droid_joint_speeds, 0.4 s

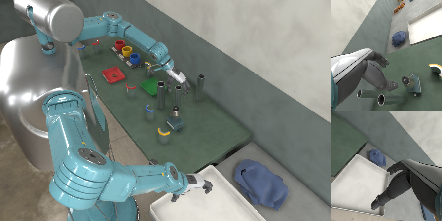R joints -1 117 -38 125 35 -17 78, 345 -450 1135, 0 0 -100, 100 0 0, 96, tips 15 -12 123, 21 106 124, 4 106 125. L joints 79 33 -93 93 63 -46 27, 518 79 1105, 1 0 -100, -75 66 0, 60, tips 16 -9 125, 24 -85 126, 6 -84 125. Torso joints 511. Base. Camera 102 -810 1974, 26 65 -72, 93 -35 2

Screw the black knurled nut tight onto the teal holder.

done
